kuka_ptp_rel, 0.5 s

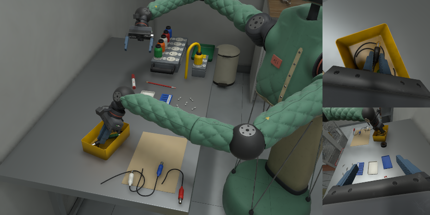R joints 45 98 -46 118 -40 42 -58, 642 -486 222, 48 71 -51, 84 -54 3, 110. L joints 82 10 -87 75 -129 76 70, 968 -143 33, 54 1 -84, 2 -100 0, 17. Torso joints 609. Camera 1204 826 907, -38 -71 -59, -89 46 1

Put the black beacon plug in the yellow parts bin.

L: PTP_REL {A1 -0.01, A2 -0.16, A3 -0.12, A4 -0.30, A5 0.19, A6 0.24, A7 -0.25}
L: GRIP(0.3)
